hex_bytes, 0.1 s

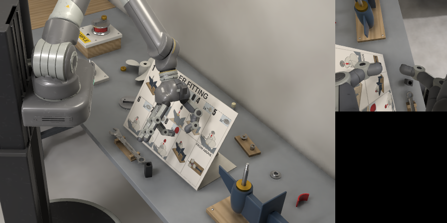R 93 1105 1274, 23 78 -58, -92 -1 -39, 34, tips 0 -30 158, 30 125 157, 0 27 160, -30 124 158. Base. Camera 1308, 3 62 78, 100 -5 0

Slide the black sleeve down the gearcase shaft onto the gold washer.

7408C58547A5885859C6D800800800800800800800800800800800800800800800
